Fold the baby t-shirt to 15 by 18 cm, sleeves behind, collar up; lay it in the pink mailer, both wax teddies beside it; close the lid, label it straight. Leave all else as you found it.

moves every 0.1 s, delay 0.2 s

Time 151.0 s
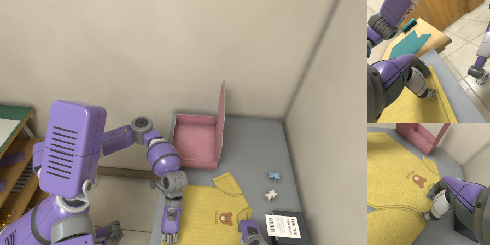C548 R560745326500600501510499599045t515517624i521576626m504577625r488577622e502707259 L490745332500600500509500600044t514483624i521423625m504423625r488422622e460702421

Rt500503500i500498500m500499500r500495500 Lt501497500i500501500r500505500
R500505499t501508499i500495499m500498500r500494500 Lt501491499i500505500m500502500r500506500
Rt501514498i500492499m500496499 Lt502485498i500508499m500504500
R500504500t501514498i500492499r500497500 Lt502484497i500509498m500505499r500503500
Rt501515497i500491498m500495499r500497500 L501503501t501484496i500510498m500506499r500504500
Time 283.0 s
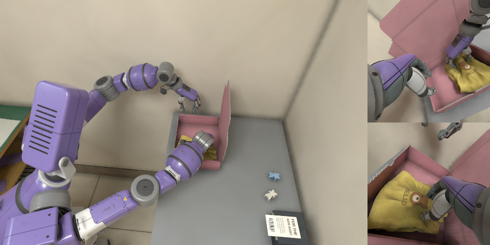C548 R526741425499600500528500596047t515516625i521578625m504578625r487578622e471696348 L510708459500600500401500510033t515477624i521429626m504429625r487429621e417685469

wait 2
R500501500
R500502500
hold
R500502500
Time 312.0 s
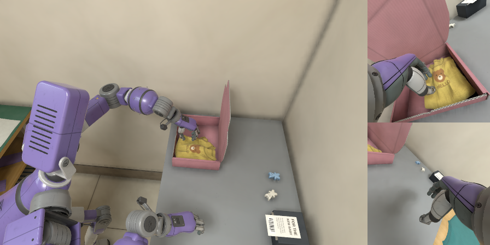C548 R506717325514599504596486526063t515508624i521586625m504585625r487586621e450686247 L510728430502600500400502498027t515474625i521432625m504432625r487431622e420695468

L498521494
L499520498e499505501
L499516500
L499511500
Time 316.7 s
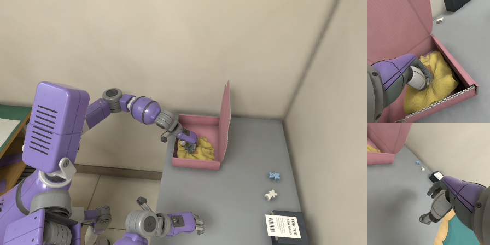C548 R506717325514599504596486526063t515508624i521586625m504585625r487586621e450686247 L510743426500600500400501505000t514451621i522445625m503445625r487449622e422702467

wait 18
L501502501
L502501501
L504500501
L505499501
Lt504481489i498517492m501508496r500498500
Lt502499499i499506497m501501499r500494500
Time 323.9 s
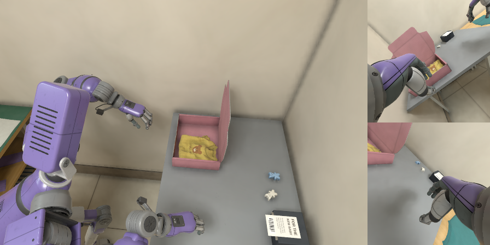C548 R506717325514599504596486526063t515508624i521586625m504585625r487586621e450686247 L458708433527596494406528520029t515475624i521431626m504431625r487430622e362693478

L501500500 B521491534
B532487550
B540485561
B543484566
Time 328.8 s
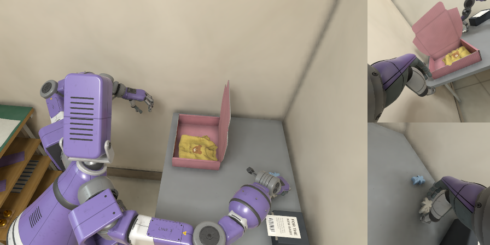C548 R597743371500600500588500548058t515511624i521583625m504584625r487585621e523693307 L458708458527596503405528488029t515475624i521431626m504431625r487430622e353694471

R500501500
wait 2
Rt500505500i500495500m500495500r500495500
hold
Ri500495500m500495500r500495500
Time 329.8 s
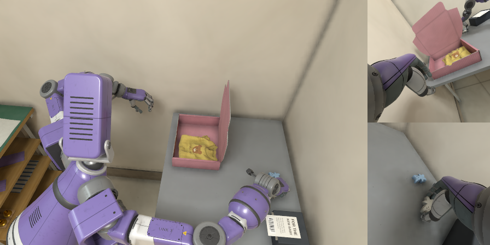C548 R597745371500600500588500548049t515515624i521578625m504578625r487579621e523693307 L458708458527596503405528488029t515475624i521431626m504431625r487430622e353693471

Rt500499500i499500500m500498500r500495500
Rt500504500i500498500r500495500
Rt501509498i500497499m500499499
Ri500496499
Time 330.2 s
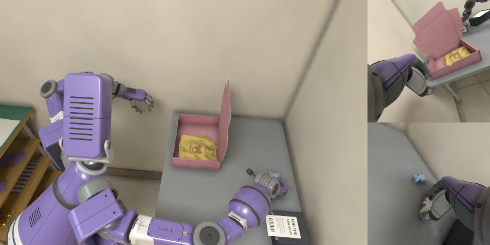C548 R597745371500600500588500548043t515516625i521574626m504574626r487573621e523693307 L458708458527596503405528488029t515475624i521431626m504431625r487430622e353693471

Rt500510499i500494499m500497499r500497500
Rt500508499m500496499
hold
hold
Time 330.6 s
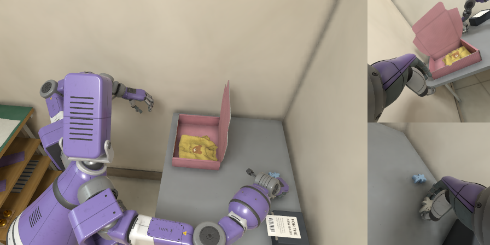C548 R597745371500600500588500548041t515518624i521574625m504575625r487569621e523693307 L458708458527596503405528488029t515475624i521431626m504431625r487430622e353693471

hold
R499491499
R496481499
R490471497501499499500
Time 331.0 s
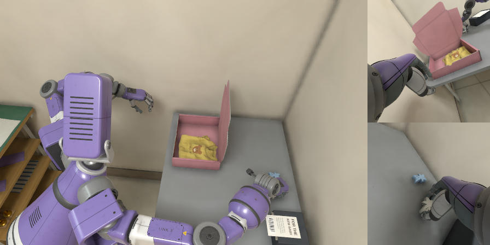C548 R597745371500600500588500548041t515518624i521574625m504574625r487567621e523693307 L458708458527596503405528488029t515475624i521431626m504431625r487430622e353693471

R483467495501498499500
R474468492501497498500
R466473492502497497500e488490468
R462480495502497498500
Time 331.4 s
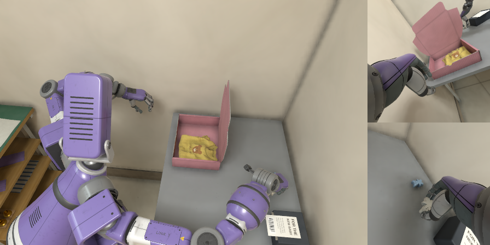C548 R592732370502600501587498549041t515518624i521574625m504574625r487567621e521690302 L458708458527596503405528488029t515475624i521431626m504431625r487430622e353693471

R461488499501497499500
R459493502
R457493503500498500500
R456495503
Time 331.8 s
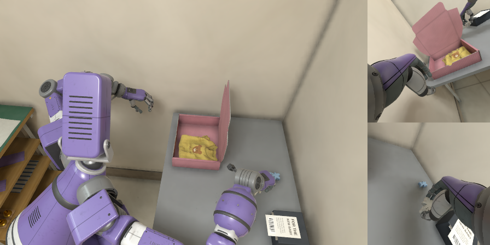C548 R576725368505600503585494553041t515518624i521574625m504574625r487567621e516687290 L458708458527596503405528488029t515475624i521431626m504431625r487430622e352692471

R454496503500498501500
R456497504
R457498504500498500500
R460499504
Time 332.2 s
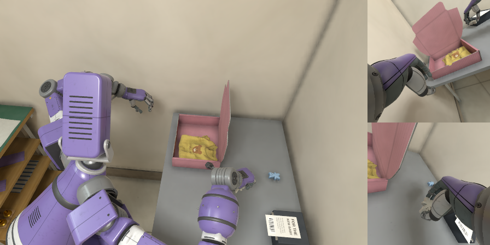C548 R557723369506600503583493555041t515518624i521574625m504574625r487567621e513688283 L458708458527596503405528488029t515475624i521431626m504431625r487430622e352693471

R463499506501499500500e497496498
R465500512e502492506
R468500520500502500500
R470500530
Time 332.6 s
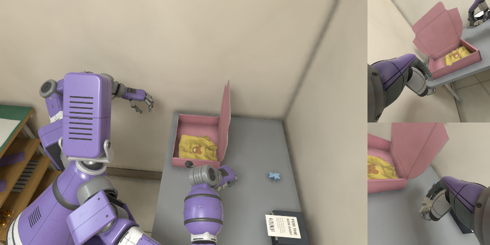C548 R540722371507600504583492556041t515518624i521574625m504574625r487567621e511687280 L458708458527596503405527488029t515475624i521431626m504431625r487430622e353693471

R472500538500502500500
R476500542500502500500
R480500545500503500500e515483555
R487500544501503500500
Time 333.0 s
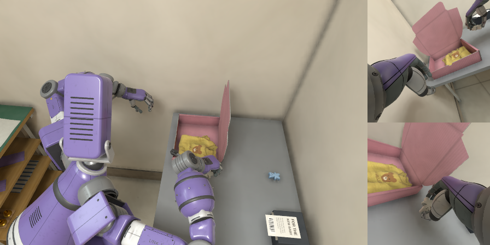C548 R527722385507600504584492553041t515518624i521574625m504574625r487567621e517683292 L458708458527596503405528488029t515475624i521431626m504431625r487430622e353694471

R492500542501503500500
R496501540500505501500
R499500541500506501500
R500500542500506501500e497494547
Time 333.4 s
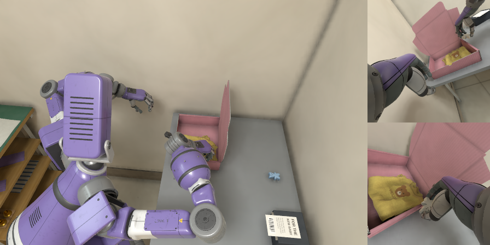C548 R522722404507600504587492549041t515518624i521574625m504574625r487567621e522677315 L458708458527596503405528488029t515475624i521431626m504431625r487430622e353693471

R501501544500507501500e494495548
R502501545500507500500e491497549
R503502543500507500500e489500546
R504502543500507501500
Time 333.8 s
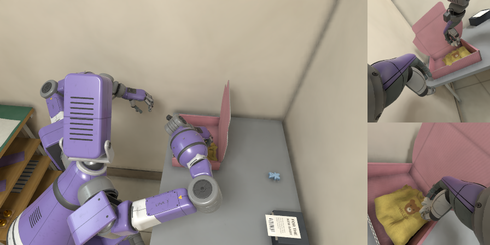C548 R522722422505600502591494540041t515518624i521574625m504574625r487567621e521675336 L458708458527596503405528488029t515475624i521431626m504431625r487430622e353694471

R505504542500507501500
R509506543500507501500
R513509543500508502500
R516514540500508502500
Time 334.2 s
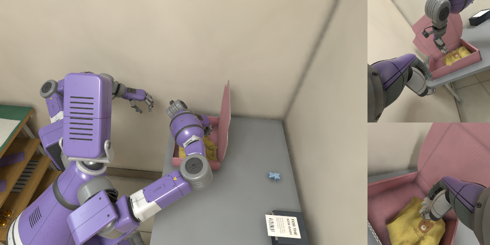C548 R524724440504600501595496530041t515518624i521574625m504574625r487567621e515676356 L458708458527596503405528488029t515475624i521431626m504431625r487430622e353693471

R517518535500508502500
R513522524500506501500
R508524513500503500500
R505521505501501500500
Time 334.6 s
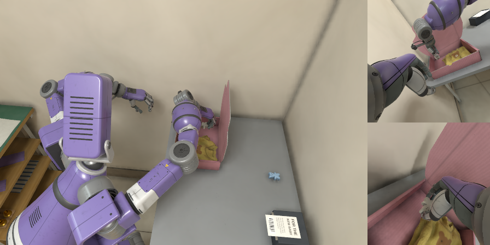C548 R530730457500600500598500518041t515518624i521574625m504574625r487567621e505682374 L458708458527596504405528488029t515475624i521431626m504431625r487430622e353693471

R504517501
R502510500
hold
R500500500
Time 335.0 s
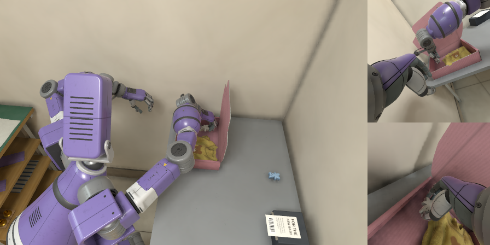C548 R531739459500600500599500517041t515518624i521574625m504574625r487567621e502688378 L458708458527596503405528488029t515475624i521431626m504431625r487430622e353693471

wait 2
R500502500500502500500
R500504500500504500500
R501506499500506500500
R501507499500507499500
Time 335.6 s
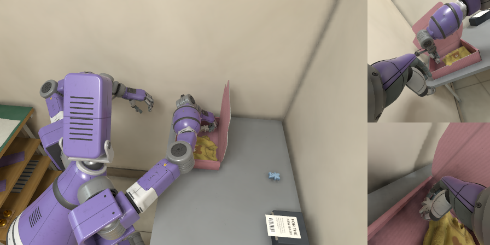C548 R532739459500600500599500515041t515518624i521574625m504574625r487567621e502689379 L458708458527596503405528488029t515475624i521431626m504431625r487430622e353693471

R501508499500507499500
R500507498500507500500e496510505
R500506496500505500500e500511502
R500505495500503500500e503506498
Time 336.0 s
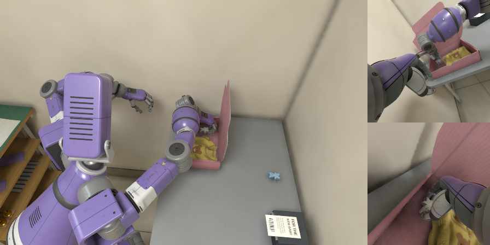C548 R532742458501600500600499505041t515518624i521574625m504574625r487567621e500691381 L458708458527596503405528488029t515475624i521431626m504431625r487430622e353693471

R500502493e507503494
R499500492
R499500491
R499500492
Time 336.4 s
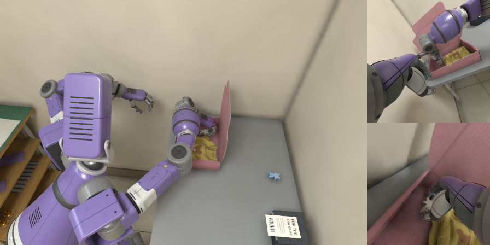C548 R532744456500600500600500501041t515518624i521574625m504574625r487567621e501694380 L458708458527596503405528488029t515475624i521431626m504431625r487430622e353693471

R499500493
R499500494
R500500495
R500500496
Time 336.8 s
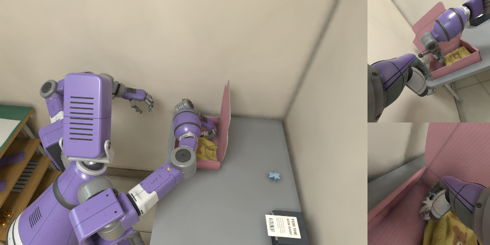C548 R531744453500600500600500501041t515518624i521574625m504574625r487567621e504694376 L458708458527596503405528488029t515475624i521431626m504431625r487430622e353693471

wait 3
Ri500495499r500501500
Rt500504500i500499500m500499500r500505500
Rt500499500i500502500m500502500r500509500
Rt500498500i500503500m500503500r500509500
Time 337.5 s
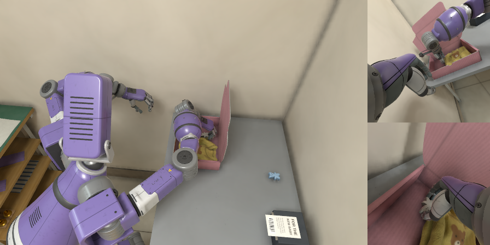C548 R531744451500600500600500501041t515518624i521574625m504574625r487568621e506694375 L458708458527596503405528488029t515475624i521431626m504431625r487430622e353693471

Ri500503500m500503500
hold
Rt500497500i500504500m500504500r500504500
Rm500503500
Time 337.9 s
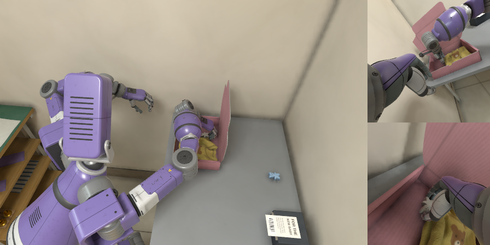C548 R531744451500600500600500501046t515516624i521577625m504577625r487577622e506694375 L458708458527596503405528488029t515475624i521431626m504431625r487430622e353693471

hold
hold
Rt500498500i500502500m500502500r500502500
hold
Ri500501500
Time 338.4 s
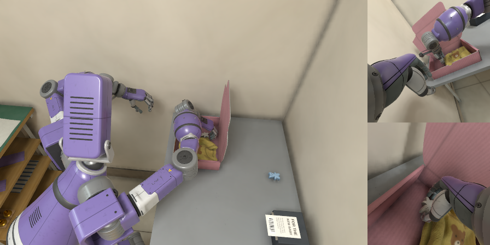C548 R531744451500600500600500501053t515513624i521581625m504581625r487582622e506694375 L458708458527596503405528488029t515475624i521431626m504431625r487430622e353693471

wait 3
Rt500506500i500495500m500495500r500495500
hold
Ri500495500m500495500r500495500
Rt500504500i500495500m500495500r500495500
Rt500504500i500495500m500495500r500495500
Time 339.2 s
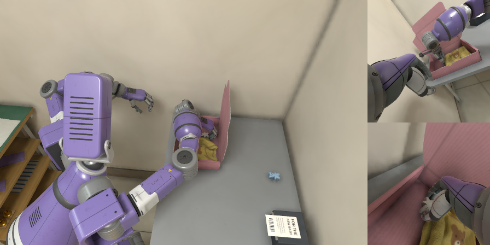C548 R531744451500600500600500501046t515517624i521578625m504578625r487578622e506694375 L458708458527596503405528488029t515475624i521431626m504431625r487430622e353693471

Rt500499500i500495500m500495500r500495500
Rt500503500i500498500m500499500r500495500
Rt501509499i500496499m500498499r500495500
Rt501511498i500496499m500498499
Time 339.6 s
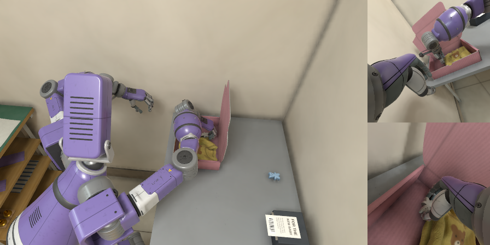C548 R531744451500600500600500501043t515516625i521574626m504574626r487573622e506694375 L458708458527596503405528488029t515475624i521431626m504431625r487430622e353693471

Rt501511498i500495499m500497499
hold
hold
Rt500509499
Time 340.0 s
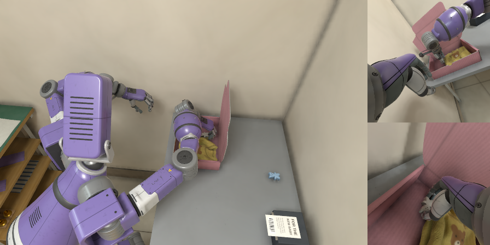C548 R531744451500600500600500501041t515519624i521574625m504575625r487568622e506694375 L458708458527596503405528488029t515475624i521431626m504431625r487430622e353693471

R500499500
hold
R500499500
R500499500
R500498500
R500498500
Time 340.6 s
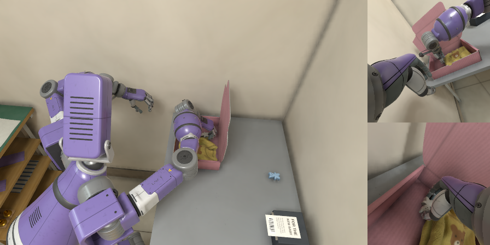C548 R531744451500600500600500501041t515519624i521574625m504575625r487568622e506694375 L458708458527596503405528488029t515475624i521431626m504431625r487430622e353693471

R500498500
R500498500
R500497500
R500497500
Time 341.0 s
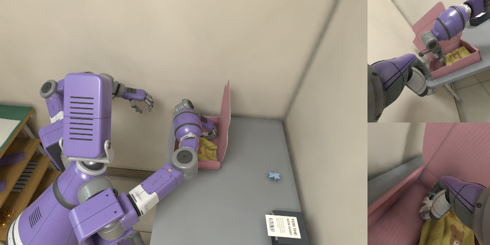C548 R531743451500600500600500501041t515519624i521574625m504575625r487568622e506694375 L458708458527596503405528488029t515475624i521431626m504431625r487430622e353693471

R500497500t500505500i500497500m500498500r500503500
R500496500t500499500i500502500m500502500r500508500
R500495500t500497500i500504500m500503500r500510500
R500495500t500496500i500506500m500505500r500509500
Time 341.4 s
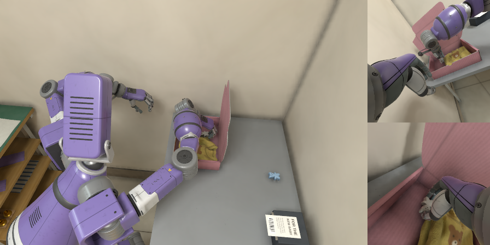C548 R531742451500600500600500501041t515518624i521574625m504575625r487569622e506693375 L458708458527596503405528488029t515475624i521431626m504431625r487430622e353693471

R500495500t500495500i500505500m500505500r500506500
R499493500500499500500
R499490500500497499500t500496500i500503500m500503500r500504500
R496480498500493498500i500503500m500503500
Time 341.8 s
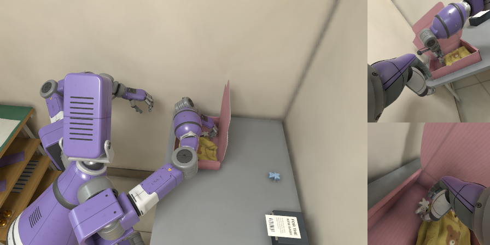C548 R531740451500600500600500501050t515515625i521580625m504579626r487580622e505692375 L458708458527596503405528488029t515475624i521431626m504431625r487430622e353693471

R491467495500489498500e508480487
R488465487500487498500t500499500e513478479
R488476477500487498500t500499500r500501500e519486468
R489486466500487498500t500499500i500501500m500501500e523491459
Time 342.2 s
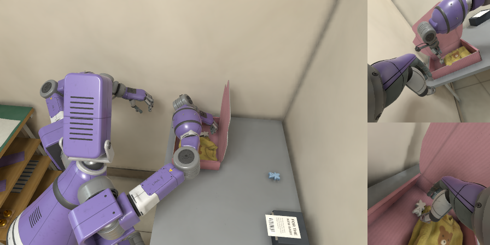C548 R529731450503600500599497511057t515511625i521583625m504583626r487583622e508687371 L458708459527596503405528488029t515475624i521431626m504431625r487430622e353693471

R489490457500488499500
R490494452500489499500t500499500r501501500
R492497452500490499500
R495499453500491500500r500501500
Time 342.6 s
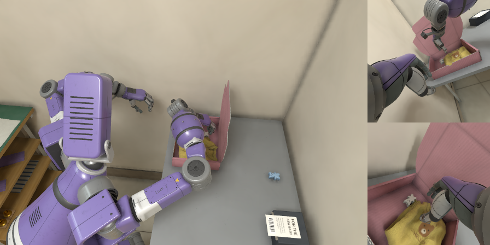C548 R524723437506600502595494530059t515510625i521584625m504584625r487584622e517682355 L458708458528596503405528488029t515475624i521431626m504431625r487430622e353693471

R498501453500493501500e510501448
R501501452501494502500t500499500i500501500m500501500
R503500451501495502500
R504500453500495501500
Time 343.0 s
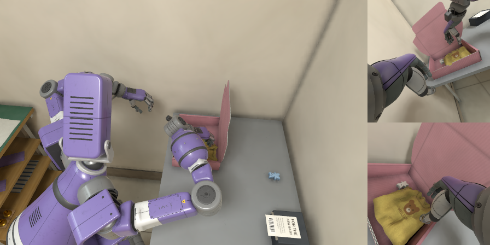C548 R522722417507600504590492542060t515510625i521584625m504584625r487585622e523683333 L458708458528596503405528488029t515475624i521431626m504431625r487430622e353693471

R505501456500494501500
R507501460500494501500r500501500
R510500463501495501500e487504452
R515500466501497501500
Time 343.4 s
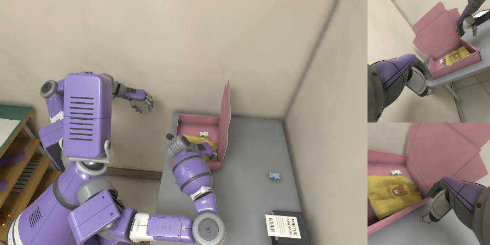C548 R524722396505600506587492549061t515509625i521585625m504585625r487585622e523686309 L458708458528596503405528488029t515475624i521431626m504431625r487430622e353693471

R520500468501499501500
R528500470501500501500
R535500471501500501500
R540500474501500501500
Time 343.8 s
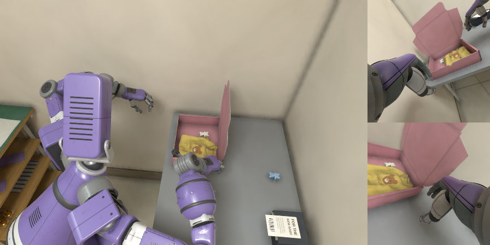C548 R530722381504600508584493554061t515509625i521585625m504585625r487586622e517689290 L458708458528596503405528488029t515475624i521431626m504431625r487430622e353693471

R543500478502500501500
R543500484502501501500
R542501491502503501500
R541502499501504501500e508498512
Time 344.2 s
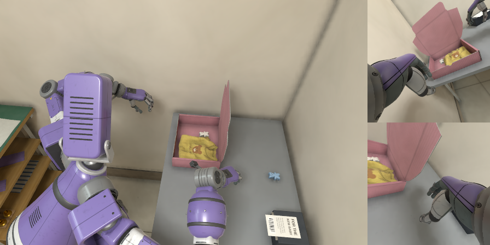C548 R546722370502599510584493554061t515509625i521585625m504585625r487586622e511692279 L458708458527596503405528488029t515475624i521431626m504431625r487430622e353693471

R542504506501506501500e511497517
R542505511502507501500
R542507515502507501500
R542508518501508500500
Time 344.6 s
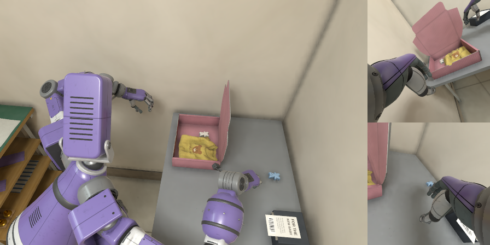C548 R565723369500599512587494549061t515509625i521585625m504585625r487586622e513692283 L458708458527596503405528488029t515475624i521431626m504431625r487430622e353693471

R539509519501508500500
R538510521501509501500
R535511523500512501500e511498541
R533512526500515501500
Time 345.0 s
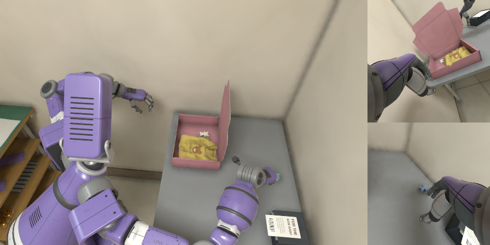C548 R582726376499599514592495539061t515509625i521585625m504585625r487586622e520693297 L458708458527596503405528488029t515475624i521431626m504431625r487430622e353694471

R532513528500516501500
R529517526499515501500
R525517523499514500500
R518516516500511499500
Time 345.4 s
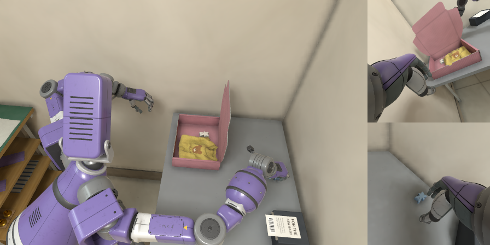C548 R597731386499599515598498520061t515509625i521585625m504585625r487586622e524693317 L458708458527596503405528488029t515475624i521431626m504431625r487430622e353693471

R513514511500508499500
R508510506
R503505503500502499500
hold
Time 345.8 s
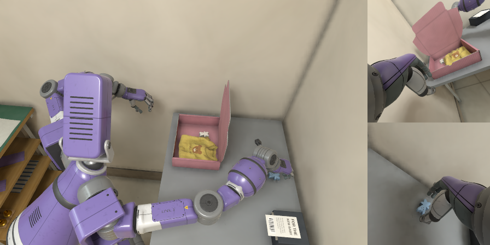C548 R606738393501599514600499504061t515509625i521585625m504585625r487586622e524695335 L458708458527596503405528488029t515475624i521431626m504431625r487430622e353693471

hold
R500502500500501500500
R500504500500502501500r500499500
R500506500500503502500m500499500
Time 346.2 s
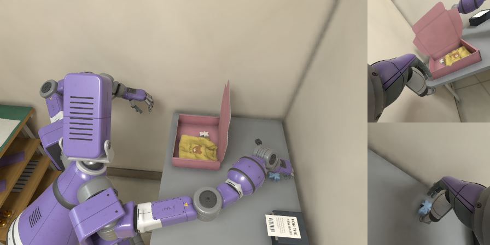C548 R606739394502599514600498502061t515509625i521585625m504585625r487586622e523696337 L458708458527596503405528488029t515475624i521431626m504431625r487430622e353693471

R500508500500504501500
R500508500t500504500i500497500
R500507500t500501500i500499500
R500505500t500504500i500498500m500498500
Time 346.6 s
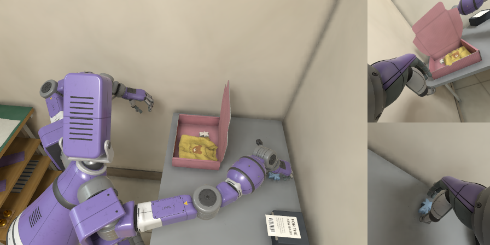C548 R606742394501599514600500498061t515509625i521585625m504584625r487585622e523697339 L458708458527596503405528488029t515475624i521431626m504431625r487430622e353693471

R500504500t500499500i500501500m501500500
Rm501500500
R500501500m500501500
hold
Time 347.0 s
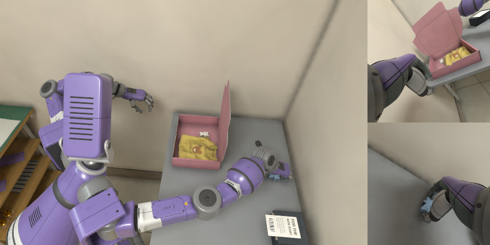C548 R606744394501599514600499497057t515511625i521583625m504583626r487585622e523698339 L458708458527596503405528488029t515475624i521431626m504431625r487430622e353693471

hold
Rt500502500i500497500m500497500r500497500
Rt500504500i500495500m500495500r500495500
Rm500495500r500495500
Rt500504500i500495500m500495500r500495500
Rt500504500i500495500m500495500r500495500
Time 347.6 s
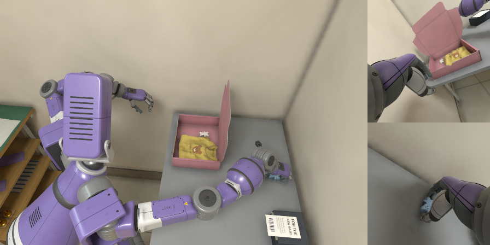C548 R606744394501599514600499497054t515512625i521581625m504581626r487582622e523698339 L458708458527596503405528488029t515475624i521431626m504431625r487430622e353693471

Rt500504500i500495500m500495500r500495500
Rt500504500i500495500m500495500r500495500
Rt500504500i500495500m500495500r500495500
Rt500500499i500499500m500495500r500495500
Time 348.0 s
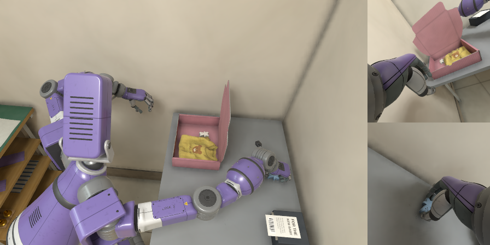C548 R606744394501599514600499497044t515516625i521575626m504575626r487576622e523698339 L458708458527596503405528488029t515475624i521431626m504431625r487430622e353693471

Rt500499500m500495500r500495500
Rt500503500i500498500m500499500r500495500
Rt501509499i500495499m500500499r500496500
Rt501513498i499494499m500499499
